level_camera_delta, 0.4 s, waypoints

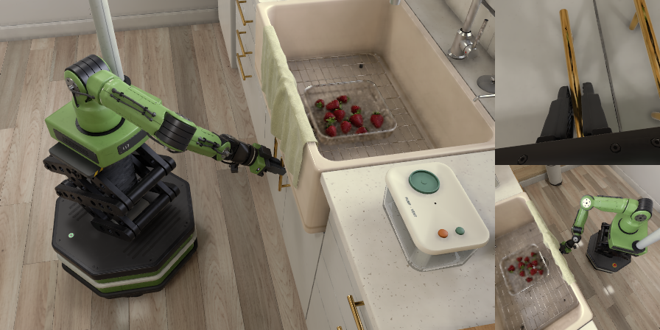R 123 1229 1096, 81 57 12, -15 0 99, 16. Camera 1779, 1 74 67, 100 -1 0

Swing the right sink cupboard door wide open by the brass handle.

R497500499500499500484
